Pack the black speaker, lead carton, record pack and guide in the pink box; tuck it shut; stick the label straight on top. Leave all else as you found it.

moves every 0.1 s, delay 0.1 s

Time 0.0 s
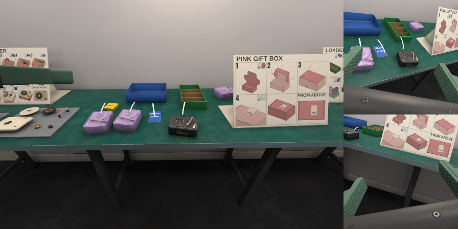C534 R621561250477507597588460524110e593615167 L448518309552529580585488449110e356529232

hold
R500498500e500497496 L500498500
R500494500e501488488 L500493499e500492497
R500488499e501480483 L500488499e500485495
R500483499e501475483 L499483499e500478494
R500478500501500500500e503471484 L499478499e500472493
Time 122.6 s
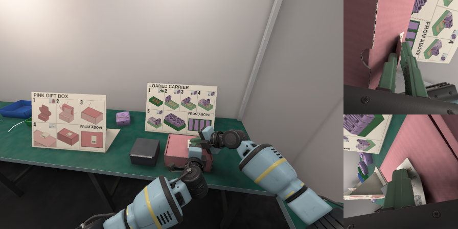C534 R525620370438557554544582463000e590592270 L526616359514529595504404529013e450613272

L495495481
L489491477
L483487476
L474481475
L467476474
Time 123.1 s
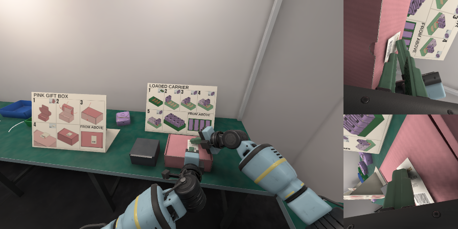C534 R525620370438557554544582463000e590592270 L520611348515529595504404529013e445617268

L470479478
L477484484
L488491492
L496497498
hold
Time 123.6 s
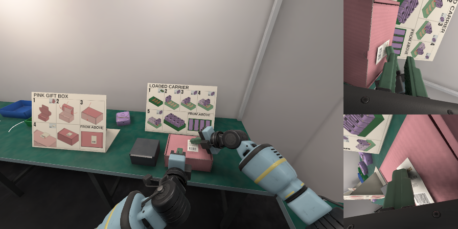C534 R525620370438557554544582463000e590592270 L509602339515529595504404529013e434620264

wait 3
R500502499
R500502498
R499503495
R499503490
R498504486
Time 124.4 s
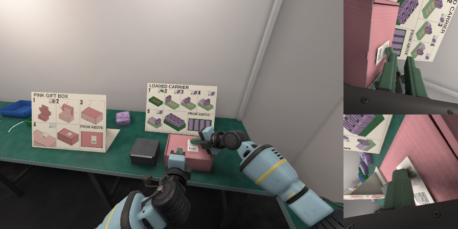C534 R524620368438557554544582463000e592593269 L509602339514529595504404529013e434620264

R498503484
R497503483
R497503483
R498503484
R498503484
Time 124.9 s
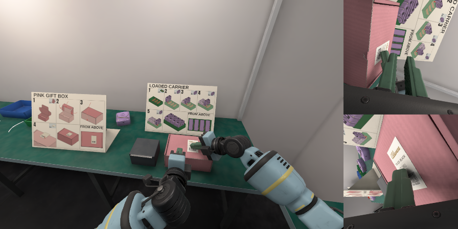C534 R524620361438557554544582463000e596596264 L509602339514529595504404529013e434620264

R497503484
R497503484
R498503487
hold
hold
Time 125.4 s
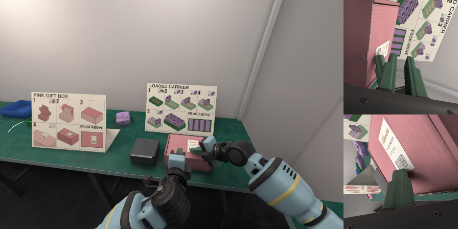C534 R523620355438557554544582463000e599598261 L509602339514529595504404529013e434620264

R499502498
hold
R499495498 L493499499500503506507e488496506
R499483498 L482498498500508516500e471490512
R506474494502499495510 L473496498501512523514
R518474485506498486500 L469496498500514527500
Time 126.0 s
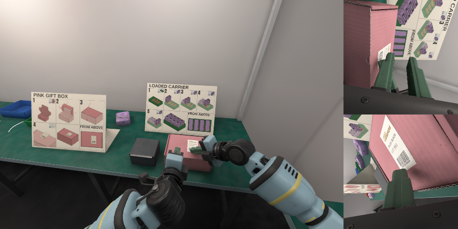C534 R523616354439558554545582463000e601595262 L503602338517531594521406527027e423616268

R529480477509498479523 L469497497500515528508
R535486473511497475500 L469497497500515528500
R537490472511497473513 L468496497500515527509
R538490472511497473500 L468496497500515527500
R538489471512496473513 L468497497501514528508
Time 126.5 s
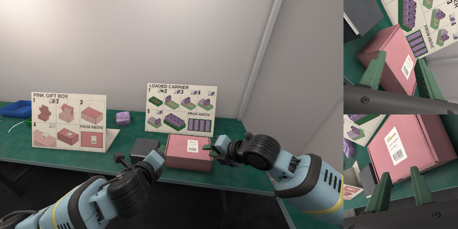C534 R540606341464568564577560480036e618586254 L486600337524542588572432513047e398600274

R537489471512496472500 L468497497501514528500
R538489472511497472513 L468496497500514528508
R537488472511497473500 L467497497500514527500
R534489475510497475507 L468497498500514526508
R528490479509498479500 L470496498500514525500
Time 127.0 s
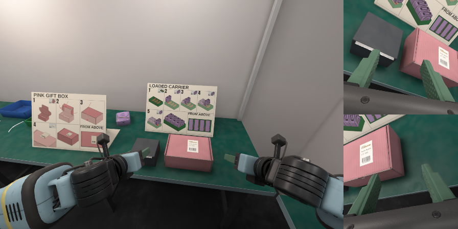C534 R559600326491564576597521494062e629578244 L469598335522552583596473491063e383585273

R518493486506498486500 L478498498500510518500
R508498494 L490499500500504509500
L498500500
hold
R500500500
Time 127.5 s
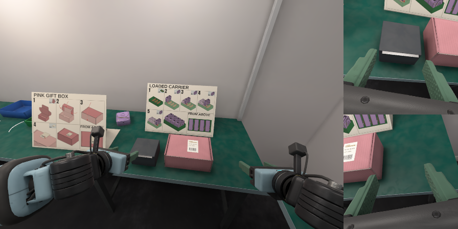C534 R568597320502558582600500498069e634575238 L460597334519558580597500476071e375576270

hold
hold
hold
hold
hold
